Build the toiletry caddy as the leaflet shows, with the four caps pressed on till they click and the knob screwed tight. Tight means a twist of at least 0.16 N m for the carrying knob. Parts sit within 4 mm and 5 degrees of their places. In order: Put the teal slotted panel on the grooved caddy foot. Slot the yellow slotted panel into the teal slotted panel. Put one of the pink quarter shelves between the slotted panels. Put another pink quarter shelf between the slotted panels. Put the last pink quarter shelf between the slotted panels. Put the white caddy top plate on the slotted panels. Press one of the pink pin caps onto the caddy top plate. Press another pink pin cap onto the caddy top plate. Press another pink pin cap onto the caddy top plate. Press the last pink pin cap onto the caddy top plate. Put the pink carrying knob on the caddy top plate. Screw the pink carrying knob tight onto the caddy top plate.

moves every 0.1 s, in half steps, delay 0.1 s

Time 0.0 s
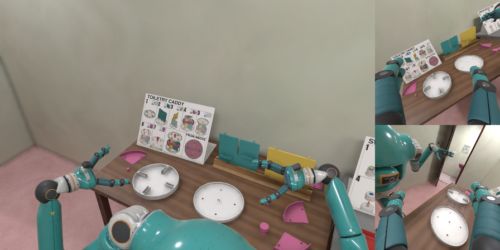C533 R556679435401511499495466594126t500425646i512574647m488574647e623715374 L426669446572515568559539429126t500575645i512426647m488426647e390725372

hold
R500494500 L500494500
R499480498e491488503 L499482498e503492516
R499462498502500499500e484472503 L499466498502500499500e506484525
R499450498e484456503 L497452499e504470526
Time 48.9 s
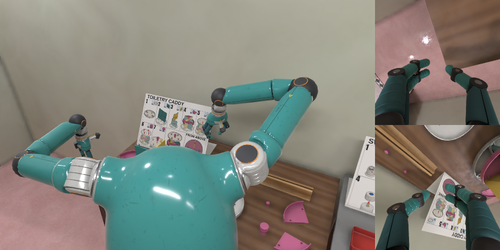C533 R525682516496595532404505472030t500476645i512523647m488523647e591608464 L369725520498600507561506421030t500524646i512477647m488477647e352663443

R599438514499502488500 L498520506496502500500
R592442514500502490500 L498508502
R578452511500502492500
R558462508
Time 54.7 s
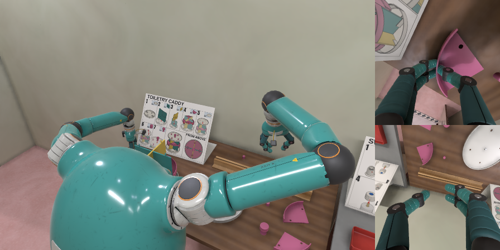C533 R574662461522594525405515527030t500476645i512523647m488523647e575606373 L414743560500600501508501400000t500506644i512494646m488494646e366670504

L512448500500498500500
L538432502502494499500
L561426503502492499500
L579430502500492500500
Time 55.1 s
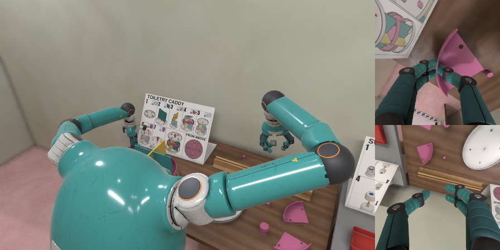C533 R574662461522594525405515527030t500476645i512523647m488523647e575606373 L418733560501600502510502401000t500506644i512494646m488494646e366667505

L586436498501490502500
L578436479501490502500
L563432458502490499500
L539434435502490499500e499490503
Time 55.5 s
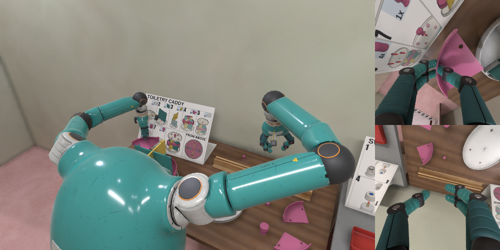C533 R574662461522594525405515527030t500476645i512523647m488523647e575606373 L435718559500600503517503401000t500506644i512494646m488494646e377662510

L520440418500490500500
L510458415500492500500e475484496
L508474420500494500500e476476498
L505496440498496501500
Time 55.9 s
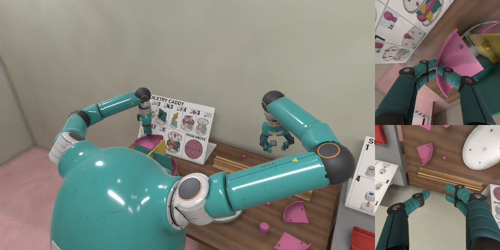C533 R574662461522594525405515527030t500476645i512523647m488523647e575606373 L441706543500600504523504403000t500506644i512494646m488494646e374660510

L504512461
L503512480
L502504495
hold
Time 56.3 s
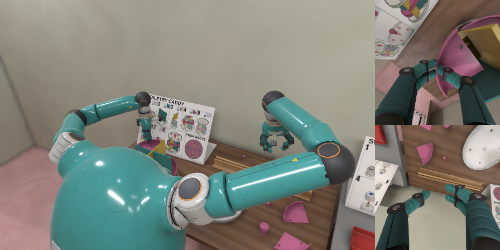C533 R574662461522594525405515527030t500476645i512523647m488523647e575606373 L442706533499600504525504403000t500506644i512494646m488494646e372659509

hold
L504508486
L509518475
L509520475
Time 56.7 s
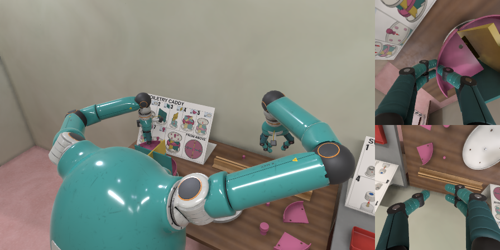C533 R574662461522594525405515527030t500476645i512523647m488523647e575606373 L443707531499600504525504403000t500506644i512494646m488494646e372659509

L506516483
L504516491
L503518496
L502518499
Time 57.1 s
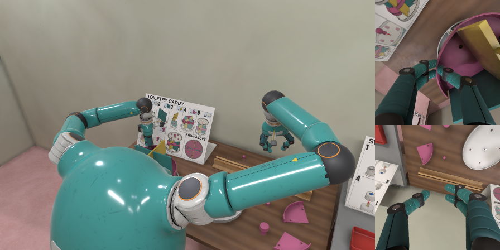C533 R574662461522594525405515527030t500476645i512523647m488523647e575606373 L444711528499600504525504403000t500506644i512494646m488494646e372662509

L500514500501500502500
L500508500
hold
hold
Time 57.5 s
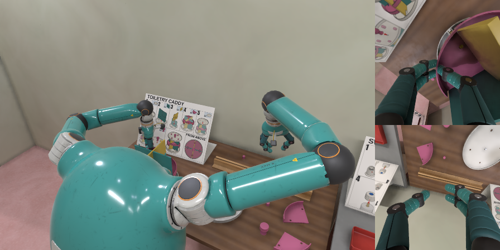C533 R574662461522594525405515527030t500476645i512523647m488523647e575606373 L444714528498600504525505403000t500506644i512494646m488494646e373663509

Lt500480488i500517491m500517491
Lt500493497i500506498m500506498
Lt500501500i500499500m500499500
Lt500502500i500498500m500498500
Lt500503500i500497500m500497500
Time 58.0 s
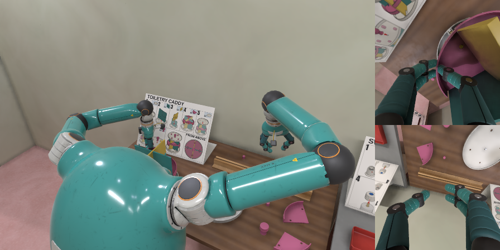C533 R574662461522594525405515527030t500476645i512523647m488523647e575606373 L444714528498600504525505403000t500508645i512492647m488492647e373663509

Lt500504500i500496500m500496500
Lt500508500i500493500m500493500
hold
hold
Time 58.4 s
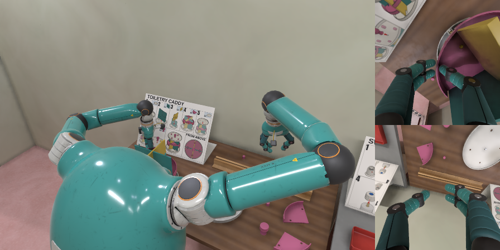C533 R574662461522594525405515527030t500476645i512523647m488523647e575606373 L444714528498600504525505403009t500514645i512487646m488487647e373663509

hold
R501502497 L500496500t500505501i500495500m500495500
R504514486501506502500 L499472498502500499500t500510501i500493500m500492500
R508530470501512506500 L495442498505500497500t500508501m500493500
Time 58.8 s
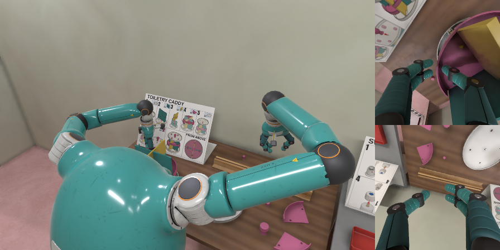C533 R574662460522594525405515527030t500476645i512523647m488523647e575606373 L444713528498600504525505403019t500519645i512483647m488483647e373663509

R514554447502524508500 L476414506514500492500t500504500
R519574428502536508500 L452400517524500489500i500498500
R521586415504546507500 L431398527527498487500
R521592410506554506500 L419404536525498491500
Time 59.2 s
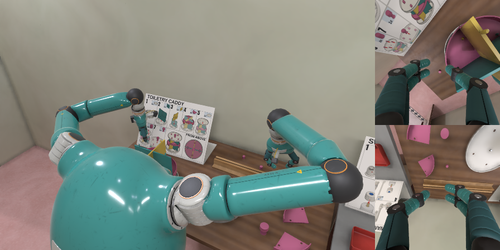C533 R577675448522595522412509547030t500476645i512523647m488523647e576611364 L437694531505598517526516405030t500524646i512478647m488477647e365654508

R522594408507558505500 L415406541515496498500
R524594407508560507500 L418408539508496502500
R526594407508560510500 L430416535506498503500
R525594408505558513500 L446430526507498501500
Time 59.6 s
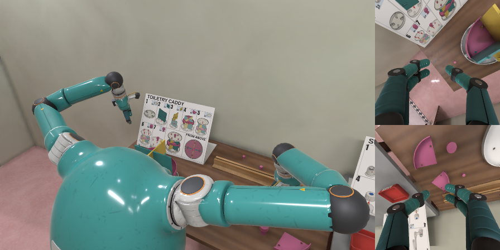C533 R582696428525595517440502580030t500476645i512523647m488523647e574616349 L419673540507596529529526408030t500524646i512477647m488477647e349639499

R525596410503556526500 L461450517506498499500
R526596419504550539500 L476470511
R522592437501542538500 L490486506
R518584458500532532500 L497496504501500502500
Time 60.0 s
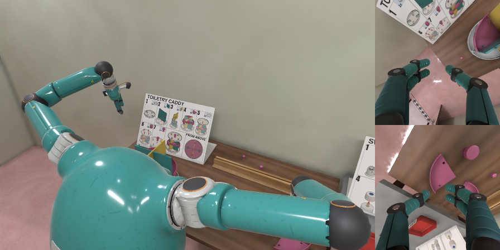C533 R587717410509599512478491597030t500476645i512523647m488523647e571618341 L412664543507595532530528409030t500524646i512477647m488477647e344631494

R508564482499518519500
R503544494499508507500
R499522498
hold
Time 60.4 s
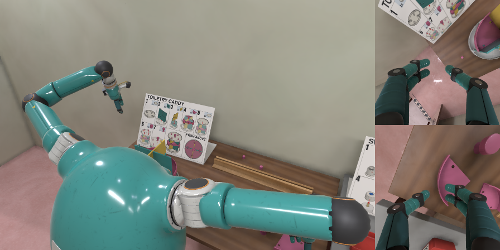C533 R589730406498599511491489599030t500476645i512523647m488523647e574621346 L412663544506595532529529409030t500524646i512477647m488477647e344631494

hold
hold
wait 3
R499500503
hold
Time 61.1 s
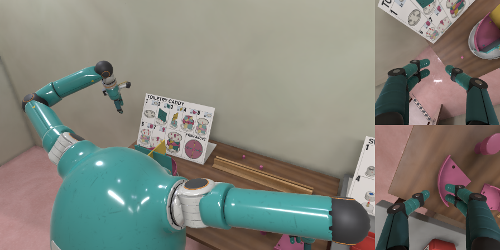C533 R588730406499599511491489599030t500476645i512523647m488523647e574621347 L412664543506595532529529409030t500524646i512477647m488477647e344631494

hold
hold
R501518502500502500500
R502536503e511506528
R502542503e514508533
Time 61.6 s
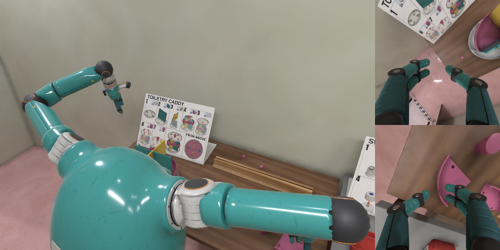C533 R588731406499599511491489599030t500476645i512523647m488523647e575622348 L412663543506594532529529409030t500524646i512477647m488477647e344631494

R503534505502500499500t500503500i500495500m500496500
R499530503t500504500m500495500
R498524501t500504500i500495500m500495500
R498514501t500499500i500499500m500499500
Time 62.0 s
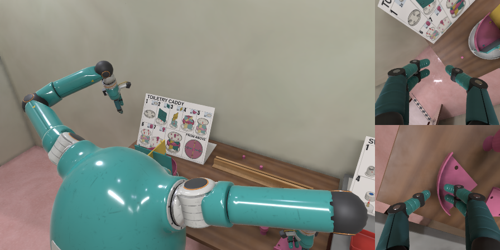C533 R589739407499599511491489599025t500478645i512520647m488521647e577624354 L412664544506595532529529409030t500524646i512477647m488477647e344631494

Rt500507498i500493498m500494498
Rt500502500i500499500m500498500
Rt500506499i500495499m500495499
Rt500500501i500498501m500499501
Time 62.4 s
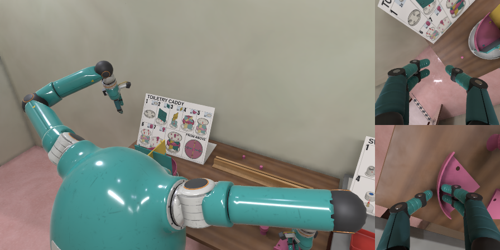C533 R589741407499599511492489599016t500483644i512515646m488516646e578625355 L412664543506595532529529409030t500524646i512477647m488477647e344631494

Rt500503501i500496500m500496500
Ri500496500
Rt500504500i500495500m500496500
Rt500505500i500495500m500496500
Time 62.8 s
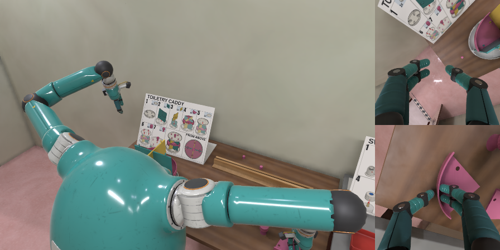C533 R589741407499599511492489599009t500485645i512511646m488512646e578625355 L412664543506595532529529409030t500524646i512477647m488477647e344631494

Rt500505500i500495500m500496500
Rt500504500i500495500m500496500
Rt500499500i500499500m500496500
Rt500501499i500498499m500499500
Rt500513494i500490495m500492496
Rt500524487i500482491m500485492
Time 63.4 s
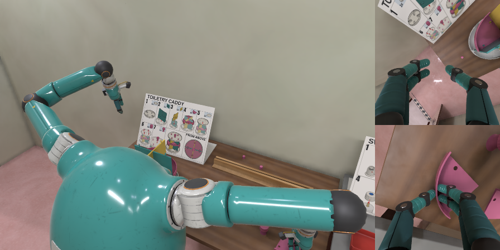C533 R588741407499599511492489599003t500488646i512507647m488508647e578625355 L412664543506595532529529409030t500524646i512477647m488477647e344631494

Rt500529482i500477487m500479488
hold
Rt500527484
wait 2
R500470500
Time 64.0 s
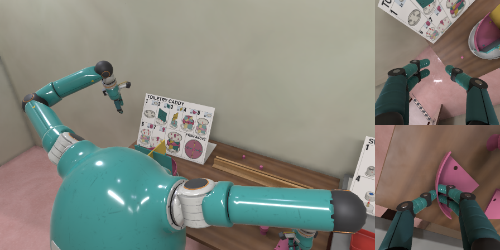C533 R589741407499599511492489599000t500492644i512506646m488507646e578625355 L412664543506595532529529409030t500524646i512477647m488477647e344631494

R497440502
R481418511
R460412522
R437430535
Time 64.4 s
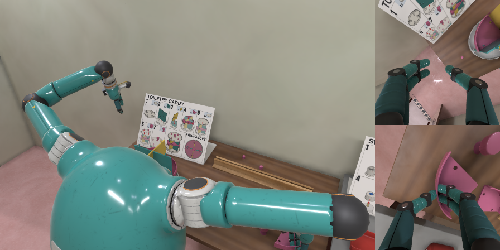C533 R587730408499599511491488599000t500492644i512506646m488507646e575621348 L412663543506595532529529409030t500524646i512477647m488477647e344631494

R417456544
R406476550
R403488552
R401492553
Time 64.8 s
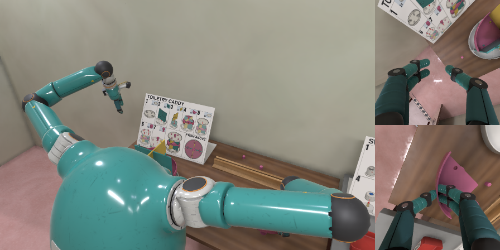C533 R570719417499599511491489599000t500492644i512506646m488507646e574619348 L412664543506595532529529409030t500524646i512477647m488477647e344631494

R403494552501498502500e522500580
R401496553e519500592
R401500553e516510603
R400504551e511518613
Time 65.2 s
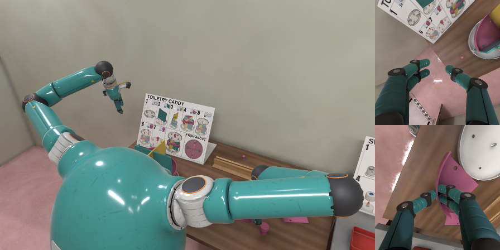C533 R549717428498599511490489599000t500492644i512506646m488507646e579620365 L412664543506595532529529409030t500524646i512477647m488477647e344631495

R404510549501500502500e500520619
R418514541e494522609
R436510533e489518584 L500498500
R456512520
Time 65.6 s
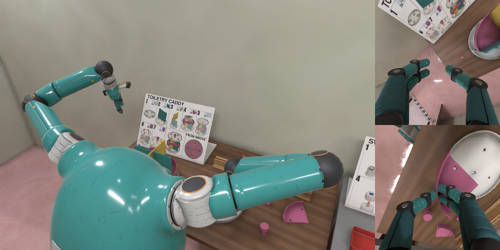C533 R529719438498599511490489599000t500492644i512506646m488507646e579624390 L412663544506594532529529409030t500524646i512477647m488477647e344631494

R476504514
hold
R498502501
hold
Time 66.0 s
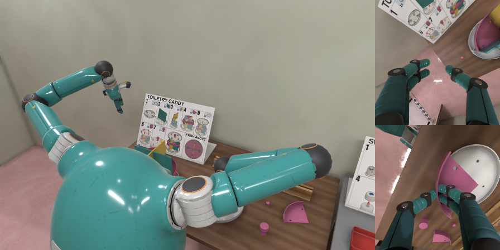C533 R523720441498599511490489599000t500492644i512506646m488507646e578627399 L412663543506595532529529409030t500524646i512477647m488477647e344631495

R500500500
B500500501
B500505510
B500513526
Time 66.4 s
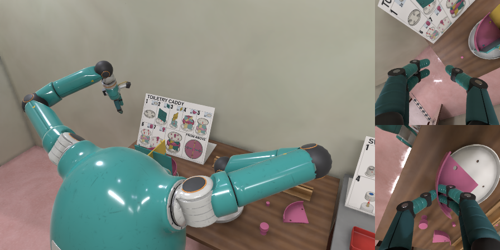C533 R522721442498599511490489599000t500492644i512506646m488507646e578627399 L412663543506595532530529409030t500524646i512477647m488477647e344631494

B499521540
B499523544
B500520538
B500512523
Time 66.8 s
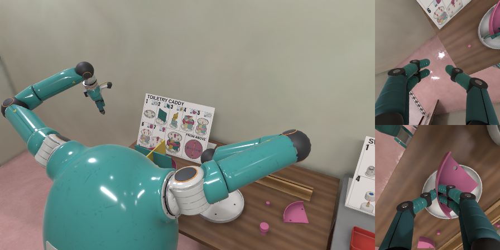C533 R509720454497599511479489597000t500492644i512506646m488507646e571627415 L387664543503595532540529413030t500524646i512477647m488477647e328631487

hold
hold
Rt500526485m500478488
hold
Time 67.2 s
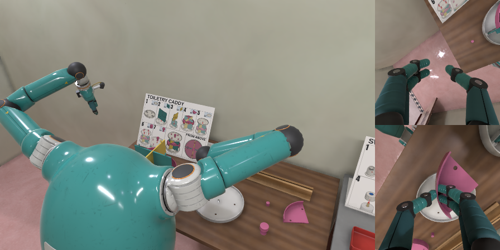C533 R506721456496599511476489596000t500492644i512506646m488507646e567627422 L383663542502594533542529414030t500524646i512477647m488477647e321631484

hold
hold
hold
R493484503
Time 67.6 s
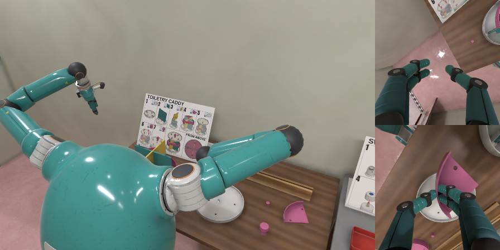C533 R506721456496599511476489596000t500492644i512506646m488507646e567627422 L382663542502595533542529414030t500524646i512477647m488477647e322631484

R483466506
R469442514
R457424523
R452414531
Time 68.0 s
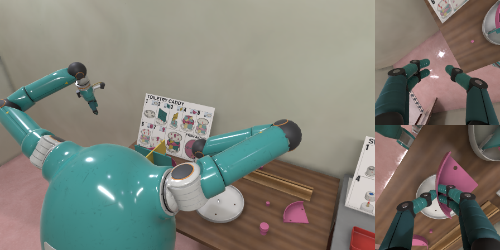C533 R502711459496599511476489596000t500492644i512506646m488507646e566623424 L382663542502595533542529414030t500524646i512477647m488477647e322631484

R449412541e462444536
R450416554e457448540
R450422564e454456541
R445428564
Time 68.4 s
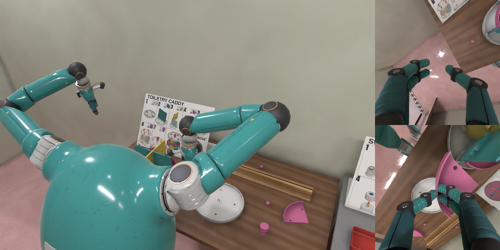C533 R491693468496599511476489596000t500492644i512506646m488507646e558611431 L382664542501595533542529414030t500524646i512477647m488477647e322631484

R440430555
R428434523
R418442493
R416480477502500499500
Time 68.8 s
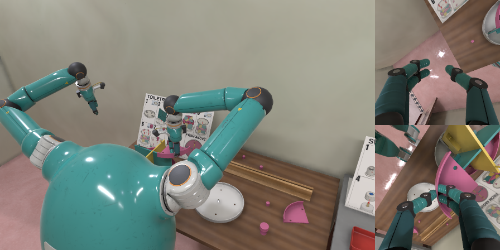C533 R477678477496599510476489596000t500492644i512506646m488507646e547604441 L382664542501595533542529414030t500524646i512477647m488477647e322631484

R420524471e434488547
R441568480e444514549
R464594495
R483594500
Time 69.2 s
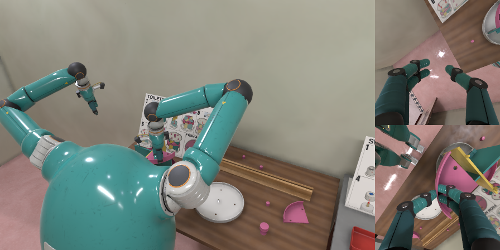C533 R462686472497599511476489596000t500492644i512506646m488507646e533602450 L382664542502595533542529414030t500524646i512477647m488477647e322631484

R492584501
R496558501
R499534503
R499522503
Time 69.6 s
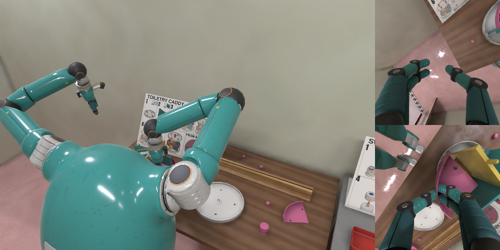C533 R460701473497599511476489596000t500492644i512506646m488507646e529612458 L382663542502595533542529414030t500524646i512477647m488477647e322631484

R498520501
R500512500
hold
hold
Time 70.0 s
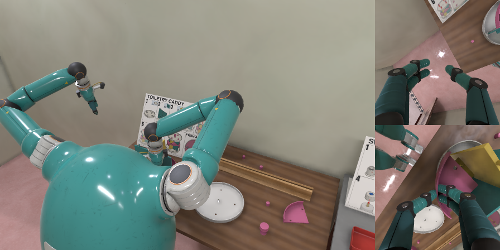C533 R460705473497599511476489596000t500492644i512506646m488507646e529615459 L382663542502595533542529414030t500524646i512477647m488477647e322631484

hold
R495506515503500501500
R489514528504502500500
R491518527
R495518519e488508509
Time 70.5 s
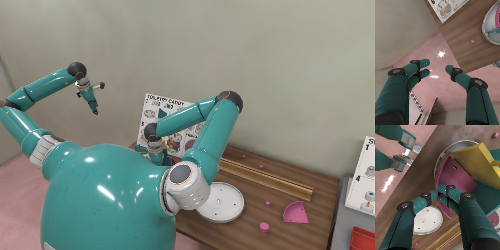C533 R459706476496599512477487596000t500492644i512506646m488507646e527616460 L382663542502595533542529414030t500524646i512477647m488477647e322631484

R497516510
R497514503
R500516500
R500516500
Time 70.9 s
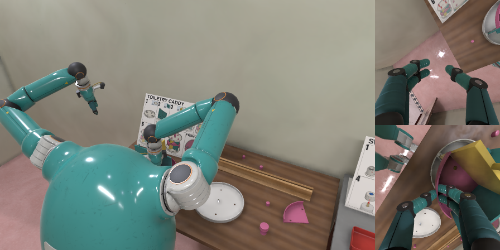C533 R458710478497599512477487596000t500492644i512506646m488507646e526618462 L382663542502595533542529414030t500524646i512477647m488477647e322631484

R500510500
hold
hold
hold
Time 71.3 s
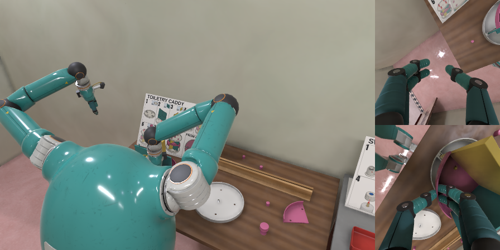C533 R458712478497599513477487596000t500492644i512506646m488507646e525620462 L382663542502595533542529414030t500524646i512477647m488477647e322631484

Rt500525486m500477487
Rt500513493i500488494m500488494
Rt500501500i500499500m500499500
Rt500499500i500501500m500502500
Rt500498500i500503500m500503500
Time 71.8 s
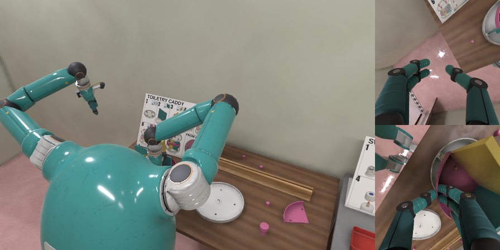C533 R458712478497599513477487596000t500491645i512507646m488508646e525620462 L382663542502595533542529414030t500524646i512477647m488477647e322631484

Rt500497499i500504499m500503499
Rt500494500i500508500m500506500
Rt500494500
Rt500496501
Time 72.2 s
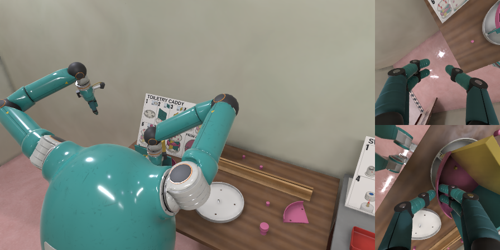C533 R458712478497599513477487596007t500487645i512511646m488512646e525620462 L382663542502595533542529414030t500524646i512477647m488477647e322631484

hold
hold
R501484497t500493500i500507500m500508500
R502458495
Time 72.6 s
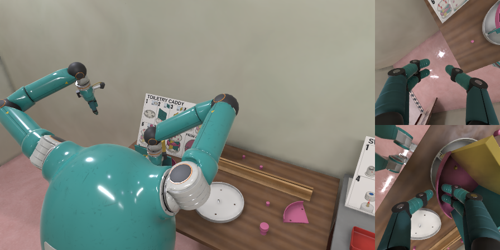C533 R458712478497599512477487596016t500483646i512516647m488516646e525620462 L382663542502595533542529414030t500524646i512477647m488477647e322631484

R521432494505496502500
R554418494512494504500
R589430498518492502500e591448420
R613460504521490498500e600468408
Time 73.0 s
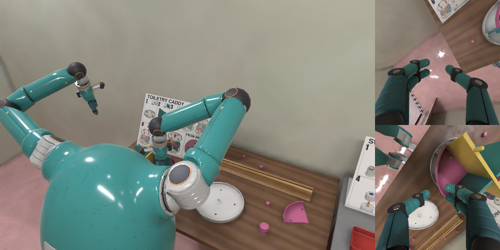C533 R466697477494598519474480595030t500476645i512523647m488523646e534612455 L382663542502595533542529414030t500524646i512477647m488477647e322631484

R626488510519490493500e593490408
R631506512510492488500
R628514515502492484500
R628522515500490483500
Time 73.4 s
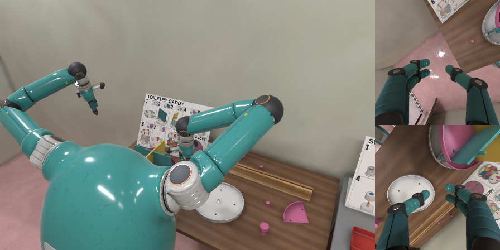C533 R493695480498596530466472590030t500476645i512523647m488523646e554608435 L382664542502595533542529414030t500524646i512477647m488477647e322631484

R627528513500490483500
R627528507498490484500e535512440
R628528498498488484500e529508437
R628528492498488484500
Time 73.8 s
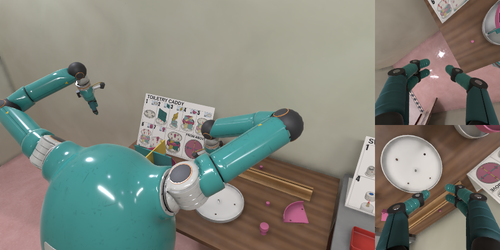C533 R521700482507595529456477587030t500476645i512523647m488523646e564612420 L382664542502595533542529414030t500524646i512477647m488477647e322631484

R627528484496490484500
R624528476494490485500
R625530467492490486500
R622528462492490486500e513508444
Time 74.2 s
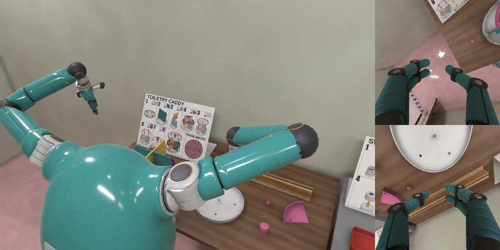C533 R548707478515595527447485584030t500476645i512523647m488523646e570615406 L382663542502595533542529414030t500524646i512477647m488477647e322631484

R621530458491490488500e509506450
R616532457490490491500
R615536458484490502500
R612542461473490519500
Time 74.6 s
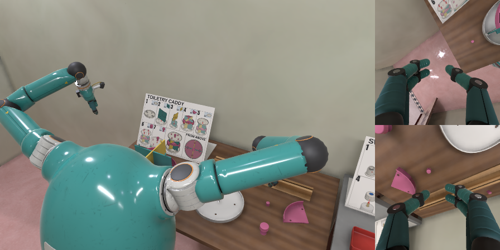C533 R574714468520596521440495580030t500476645i512523647m488523646e572617395 L382663542502594533542529414030t500524646i512477647m488477647e322631483

R602544469472490528500
R582550475478492528500
R561550481484494521500
R534542489493496509500
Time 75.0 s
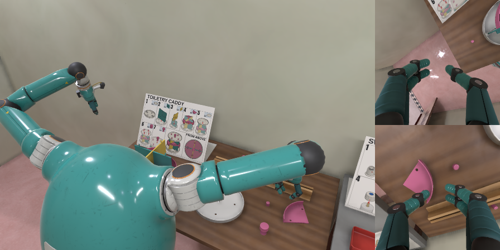C533 R594724461500600504436497577030t500476645i512523647m488523646e573624399 L382664542502595533542529414030t500524646i512477647m488477647e322631484

R514530497
R504514499500498500500
R502504499
hold
